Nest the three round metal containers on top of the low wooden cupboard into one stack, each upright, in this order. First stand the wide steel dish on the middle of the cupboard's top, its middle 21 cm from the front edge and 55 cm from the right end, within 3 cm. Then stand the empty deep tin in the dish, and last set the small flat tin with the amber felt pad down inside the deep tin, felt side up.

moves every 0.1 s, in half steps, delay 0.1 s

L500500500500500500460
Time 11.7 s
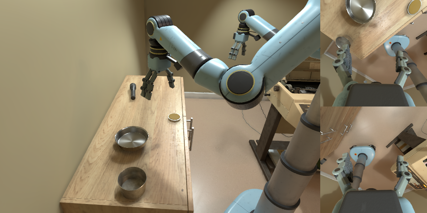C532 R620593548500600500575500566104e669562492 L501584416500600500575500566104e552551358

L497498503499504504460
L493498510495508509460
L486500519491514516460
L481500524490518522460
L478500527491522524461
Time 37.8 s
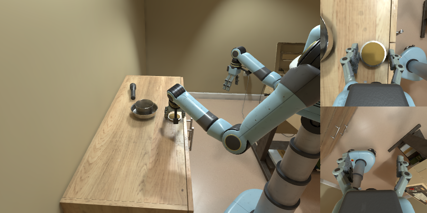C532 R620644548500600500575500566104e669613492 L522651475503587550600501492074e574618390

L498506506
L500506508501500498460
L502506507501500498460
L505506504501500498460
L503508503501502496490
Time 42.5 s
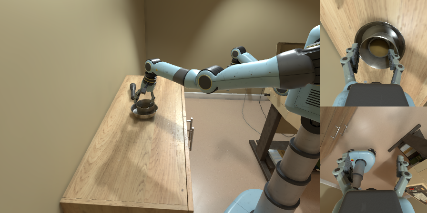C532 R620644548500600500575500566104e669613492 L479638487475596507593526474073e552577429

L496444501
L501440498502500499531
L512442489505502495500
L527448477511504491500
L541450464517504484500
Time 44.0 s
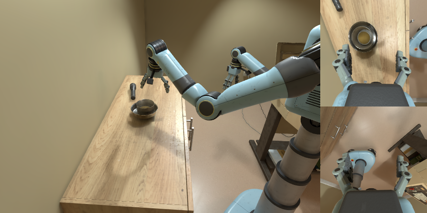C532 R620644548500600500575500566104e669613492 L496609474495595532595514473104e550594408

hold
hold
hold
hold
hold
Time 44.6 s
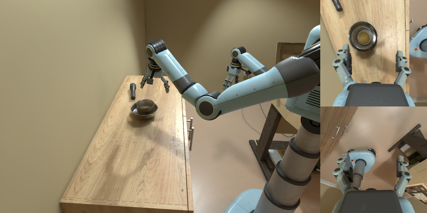C532 R620644548500600500575500566104e669613492 L496609474496595532595514473104e550594408

done
